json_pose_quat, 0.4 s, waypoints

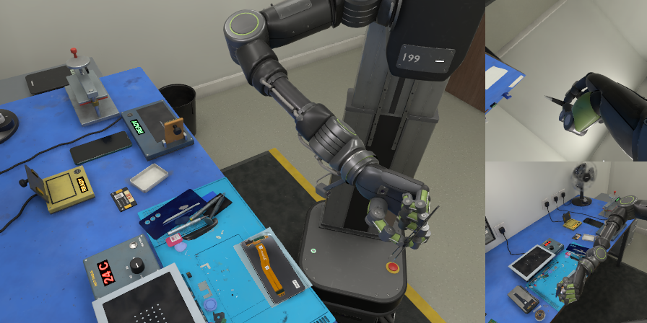R 559 -36 1021, 99 11 -7, -11 99 -7, 0, tips 18 42 97, 23 56 96, 7 50 61, -12 48 55, -26 45 51. Camera 934 -178 1502, -70 -19 -69, -26 97 -1
{"arm": {"position": [0.559, -0.036, 1.021], "rotation": [0.683, -0.064, 0.728, 0.013], "gripper": 0.000, "thumb": [0.018, 0.042, 0.097], "index": [0.023, 0.056, 0.096], "middle": [0.007, 0.050, 0.061], "ring": [-0.012, 0.048, 0.055], "little": [-0.026, 0.045, 0.051]}}

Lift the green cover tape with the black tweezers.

{"arm": {"position": [0.568, -0.046, 1.028], "rotation": [0.713, 0.037, 0.700, 0.007], "thumb": [0.021, 0.058, 0.086], "index": [0.025, 0.044, 0.086], "ring": [-0.012, 0.048, 0.056], "little": [-0.026, 0.046, 0.052]}}
